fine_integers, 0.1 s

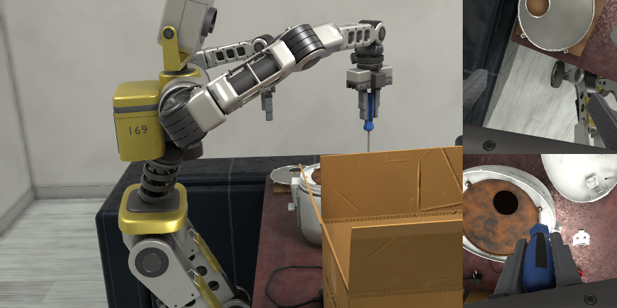R 515 17 320, -2 -1 -100, 91 42 -2, 24. L 287 390 241, 0 0 -100, 0 -100 0, 110. Base. Camera 97 -1621 817, 3 94 -33, 100 -6 -7
51461,1697,31960,-16943,-26356,284,2393,28699,39049,24094,-31416,-19,-10,11000,0,0,0

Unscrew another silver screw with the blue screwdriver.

51439,1807,31360,-10573,-29475,403,0,28742,39056,24088,-31416,-16,-5,11000,0,-1,-1
